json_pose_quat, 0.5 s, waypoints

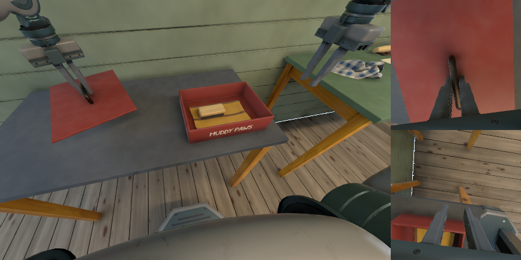R 480 -502 201, 0 0 -100, -100 -4 0, 34. L 626 322 155, 0 1 -100, 41 -91 -1, 14. Base. Camera 129 -14 459, 60 -11 -79, -18 -98 0
{"right": {"position": [0.480, -0.502, 0.201], "rotation": [0.001, 0.720, -0.694, 0.000], "gripper": 0.034}, "left": {"position": [0.626, 0.322, 0.155], "rotation": [0.003, -0.977, -0.212, -0.001], "gripper": 0.014}, "base": [0.000, 0.000, 0.000]}

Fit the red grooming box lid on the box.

{"right": {"rotation": [0.000, 0.720, -0.694, 0.001]}, "left": {"position": [0.596, 0.114, 0.156], "rotation": [-0.001, -0.905, -0.426, -0.001], "gripper": 0.000}}
